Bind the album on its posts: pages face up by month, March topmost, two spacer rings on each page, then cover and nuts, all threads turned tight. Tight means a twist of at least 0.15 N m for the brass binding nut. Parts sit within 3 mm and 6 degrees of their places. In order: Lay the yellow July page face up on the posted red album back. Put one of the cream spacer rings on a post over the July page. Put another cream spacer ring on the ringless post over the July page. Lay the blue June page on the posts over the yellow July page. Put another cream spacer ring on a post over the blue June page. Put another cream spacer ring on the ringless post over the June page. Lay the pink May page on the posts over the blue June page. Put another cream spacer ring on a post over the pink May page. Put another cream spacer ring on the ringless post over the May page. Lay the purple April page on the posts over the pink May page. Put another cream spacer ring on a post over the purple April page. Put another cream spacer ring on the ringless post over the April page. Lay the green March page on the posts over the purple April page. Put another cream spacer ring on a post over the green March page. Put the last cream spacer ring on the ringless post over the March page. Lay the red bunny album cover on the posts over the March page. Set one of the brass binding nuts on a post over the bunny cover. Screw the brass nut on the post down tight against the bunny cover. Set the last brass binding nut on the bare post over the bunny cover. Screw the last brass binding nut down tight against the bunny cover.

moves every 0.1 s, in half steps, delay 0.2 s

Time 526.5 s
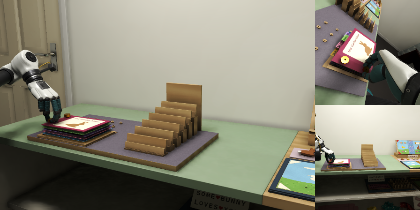C513 R405583550500600500581500441017t514531625i524562625m506563625r490542559l478540553e354546491

R497498500500452500500t500498500i500502500m500502500
R496498499501416498500t499496500i500504500m500504500
R493498500501390498500t500494499i500507500m500507500r500500501
R494496498501376498500i500506500r500500502l501499502
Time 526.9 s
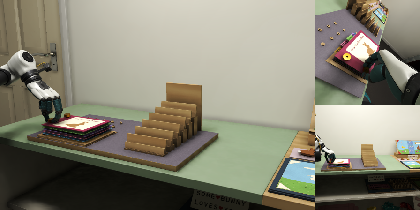C513 R405583550499600500595501468021t514528625i524563625m506565625r490541560l478540554e352546484

R497496498500372500500t501497500i500505500m500502501l501498503
R498498496500372500500i499502500r500500502
R498498499502374501500t501500500r500500502l500499502
R497498500502380501500l500500502
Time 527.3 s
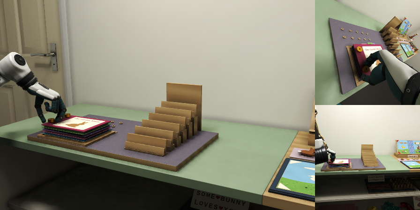C513 R405583549500600499588500548031t514524624i524570625m506570625r490541562l479539557e361540460

R497496500502384501500i500499500r500500502
R497496500502386501500r500500502
R499496502500392503500l500501501
R500498503500406503500r500499501
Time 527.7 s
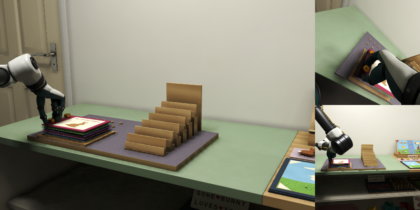C513 R405583548501600500529500596030t515524624i523569625m506569625r490541564l478539559e392519447

R502498504502420501500r500499501
R500498503502430501500
R502498501500432500500
R500498503497434500500
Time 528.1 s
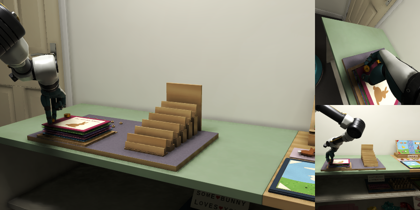C513 R405583548500600500472500596030t515524624i524569625m506569625r490540566l478539559e413500453

R499498504497434500500
R498496506499434502500
R496496505502438501500t499500501m500501500
R495496504502460501500
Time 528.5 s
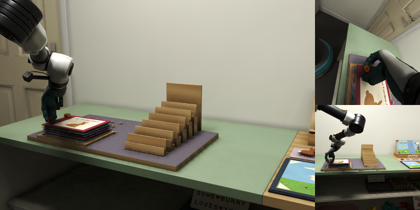C513 R405583549501600499430501572030t515524624i524569625m506569625r490540566l478539559e418498461

hold
Rt500501500
R499498502
R499498502500500500500t501504499m500499500
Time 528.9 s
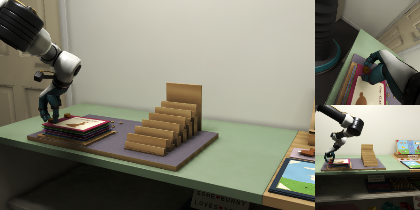C513 R405583549500600500422500563030t515524625i524569625m506569625r490540566l478539559e417502464

R499498502500502500500t500507499i500496500m500495500
R499498502500506500500
R498498503500508500500t500504500i500496500m500495500
R498498503500510500500t500499500m500499500
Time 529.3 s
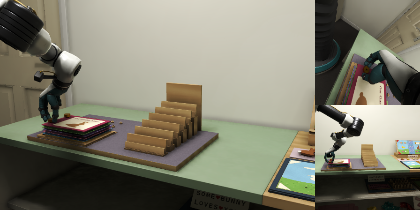C513 R405583549500600500424500565021t515530624i524566625m506565625r490540566l478539559e417502464

R496498502500510500500t501506498i500498499m500497498l501500499
R497498500500510500500t502514495i499494498m500494497r500500497l501500497
R497498500500516500500t501510497i499497499m500496498
R499496502500524500500t501511497i499496499m499496499
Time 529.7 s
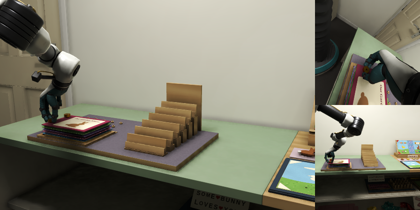C513 R405583549500600500427500569018t515531624i523563625m507563624r490540565l479539558e417501463

R497498500498538499500t502514496i499494499m499494498r500500497l500500498
R498498499498552499500t503516495i499493498m499492497l500500498
R498498499500562500500r500500497l501501498
R500498497500566500500t503517494i499491497m500490496r500500497l501501498
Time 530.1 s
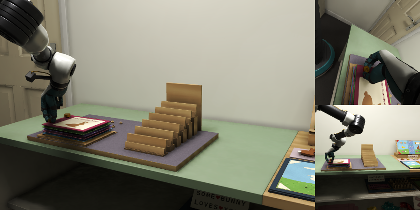C513 R405583549500600499445500584016t514532623i523563625m506564625r491540561l479540555e417497460

R498496499500570500500t503518494i499490497m500489496l500501498
R497496500501572498500t504520493i499489497m500488495r499501497l500500498
R497496500501572498500i498490497l500500498
R497498500500582500500t504518494i498491497l500501498
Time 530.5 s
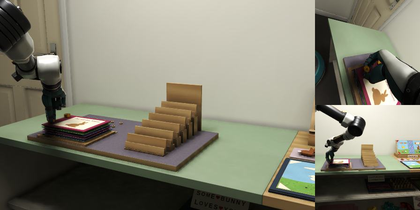C513 R405583549499600500487500599015t514533623i524562625m506564625r490540558l479541553e409504451

R499498502498596499500t503516495i498493498m499488496r500501499
R499500502498610499500t502514496m499489496r500502499l500501499
R498498503498616499500t502512496i499494498m499490496
R498498503498620499500t501510497i499495498m500492497
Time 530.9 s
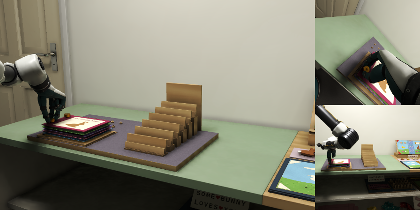C513 R404583549499600500545500589015t515533623i524562625m506564625r490542556l478542551e385525448

R500498503498622499500t501509497m500493497
R500498503498622499500i499496499m500491497
R499498504498622499500t504508498
R500498503497626500500t506510497
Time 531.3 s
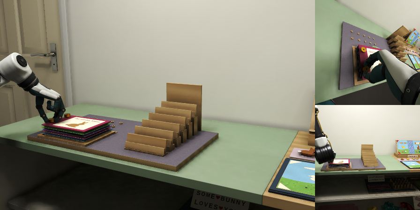C513 R404583549499600501595500530015t512533623i524563625m506564625r490543556l478542551e357543465

R502498504498624499500i499494498m499494497
R504496505498610499500t507509498m500497499
R505496504498568499500
R505496504498530499500t508509498i498494498m500499500
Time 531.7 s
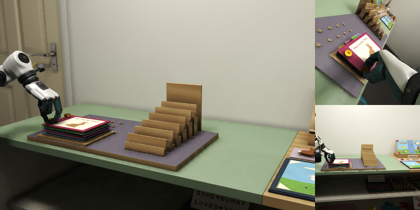C513 R404583549500600501585500447014t511533623i524563625m506560624r490543556l478542551e352547487

Rt510509498
R503496502500500500500t511509498m499500500
Rt510508498
R505498506t508507499i499496499
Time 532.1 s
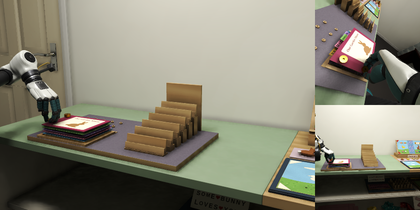C513 R404583549500600500581500441014t511532623i523563625m506559624r490543556l478542551e353546491

R505498506500486500500t503503500i500498500
R504498508500468500500t499500500i500501500
R502498507502436501500t500498500i500502500m501502500
R499500504502404501500t500496500i500504500m500505500
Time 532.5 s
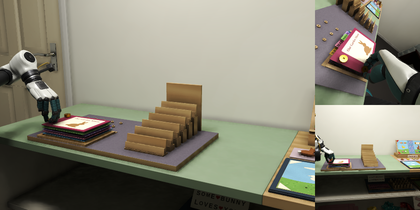C513 R405583549500600499585500448016t511531624i523564625m505560624r490543556l478542551e353547489

R499498502503384500500t501496500i500504500
R500498500501380498500i500502500m500503500
R500498500501410498500i500501500m500501500
R500498500501452498500t501498500m500502500r500499502l500499501
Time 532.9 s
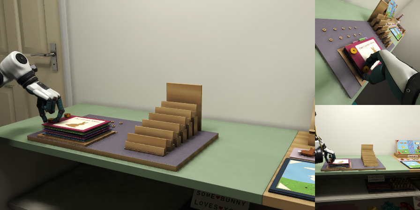C513 R405583549500600499598500522025t511527624i523568625m506565624r490543556l478542551e354544471

Rt502498500m500502500r500498503
Rt503498500m501503501r500498506l501498505
hold
Ri501501500m500502501r500500504
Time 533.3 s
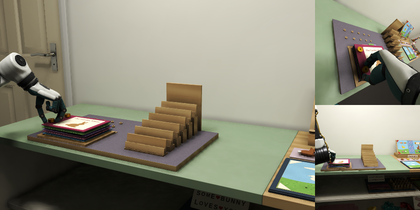C513 R405583549500600500594500533027t513525624i523568625m506567624r490541559l478540553e357542465

Rt501502500i501499500m500499500r500500505l500499505
R499498502t501504500i501496500m500496500
R498498503l500500503
R496498505500502500500t501503500i500496500m500496500
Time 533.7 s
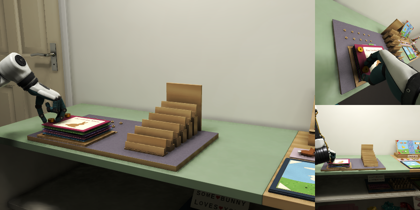C513 R405583549500600500594500533026t514527624i524567625m506567625r490540565l479539559e357542464

Rt500503500i500496500m500496500
Ri500496500m500496500
R499498502500502500500t500503500i500496500m500501500
R499498502500504500500t501507498i499498499m500497498r500500499l500500499
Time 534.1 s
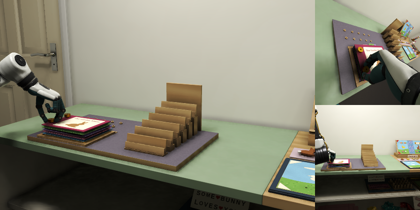C513 R405583550500600500595500532019t515529624i524562625m506563625r490540566l479539560e357543465

Rt502518494i498493497m499491496r500500497l500500497
R499498502500510500500t503524491i498490496m499488495l501500497
R499496502500518500500t502519493i498491497m500490496r500500497
R499496502500534500500r500500497l501501498
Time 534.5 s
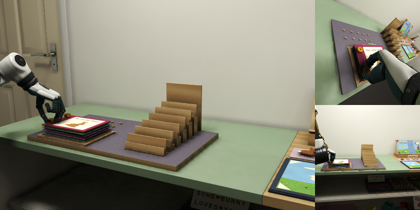C513 R405583550500600500596500529015t515532623i524561625m506562624r490540564l479539557e356543466

R498496503500550500500i498491497m500490496l501501498
R498496503498560499500t503521493i498490497m499489496r500500497l500500498
R498496503498564499500t505525491i498489496m499487495r500500497l500500498
R499496502499564502500t508527490i498488496m499485494l500500498
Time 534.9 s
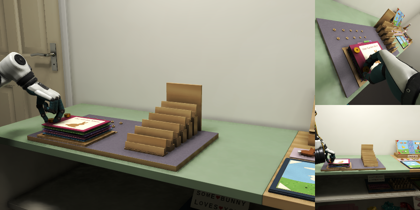C513 R405583550500600501600500501014t512532623i524560624m506563625r490540561l479540555e352545474

R500496500499564502500t508525490i498489496r500501497l500501498
R500498500500562500500t508523491m500486494l500501498
R500498500498562499500t508521492i498490497m500488495
R500496500500546500500t508520493i498491497m500489495r499501499l500501499
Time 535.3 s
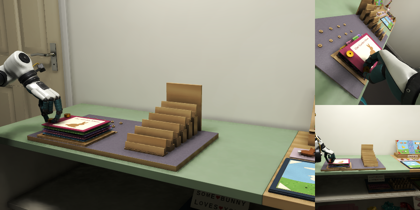C513 R405583550500600500591500460013t511533623i524560625m505562625r490541558l479541552e352547486

Rt509519493i498492497l500501499
R500496500500506500500t509517494i498493497m500490495r500501499
Ri498494498m500490496r500501499
Rt509517495m500491496
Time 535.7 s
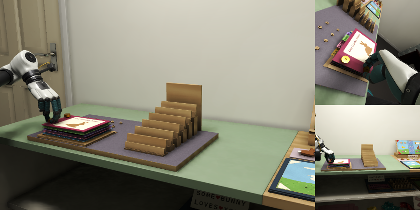C513 R405583550500600500581500442014t512532623i524559625m506562625r490542557l478542551e354546491

Rt506511497i498496499m500494498
R497498500500496500500t501503499i500499499m500498499
R497498500500488500500t499499500i500501500m500501500r500499500
R497498500500474500500t500497500i500503500m500503500
R497498500500456500500t500494500i500507500m500506500r500499501l500500501
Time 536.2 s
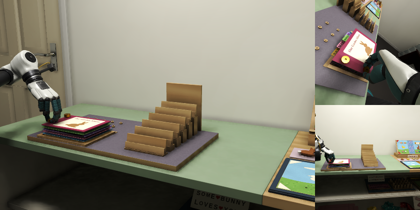C513 R405583550500600500583500444016t512531624i525560625m506563625r490542556l478542551e353547490

R494498501500434500500t502494500i500508500m500507500r500499502l500498504
R494498501500416500500r500499506l500499503
R497498500500408500500t502498500m501503500r500499505l501498505
R500496500500416500500t502500501i499501501l500500503
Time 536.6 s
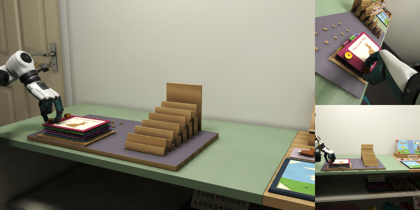C513 R405583550500600500596500474028t513525624i525568625m506569625r490541558l478541553e351546480

R500496500501448498500r500500502l500500503
Rm500499500r500500502l500500502
Rr500500502
R499498502500500500500r500500502
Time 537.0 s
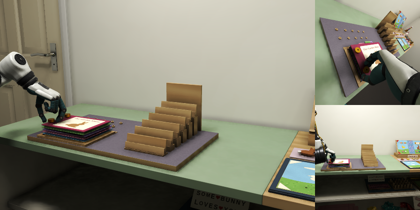C513 R405583550500600500598500519031t515524624i524570626m507571625r490540563l478540557e354544469

Rr500500502l501500501
Rr500500502
Rt500503500i500496500m500498501l501499501
Rt500506500i500494500m500489501
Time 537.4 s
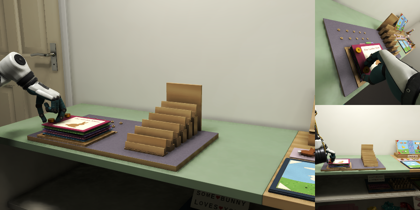C513 R405583550500600500598500520030t515524625i524570626m506570625r490540565l479540558e355544469

R497500500500502500500i500494500m500489500
Rt500505500i500493500m500494500
R497500500t500503499i500498499m500498499
R497500500499502502500t501515495i499493497m499493496r500501498l500500499
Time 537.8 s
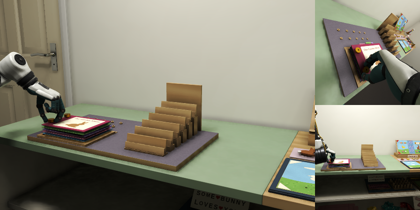C513 R405583550500600500598500519020t515528625i524564626m507562626r490540566l479539559e354544469

Rt503525491i498489496m499487494r500500497l500500497
R499500502500504500500t503529488i498486495m499485493
R499498502500504500500r500500497
R499498502500510500500t504529488i497486495m499485493r500500497l501501497
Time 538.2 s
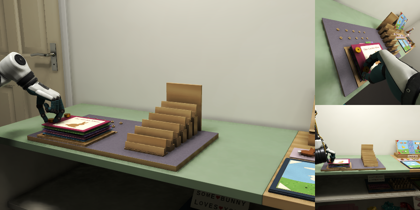C513 R405583550500600500598500518015t515531624i524561625m506561625r490540564l479539557e354544469

R499498502500520500500i497486495
R499498502500536500500r500500497
R499498502500554500500t505527489i498487495r500500497l500500498
R499498502498566499500
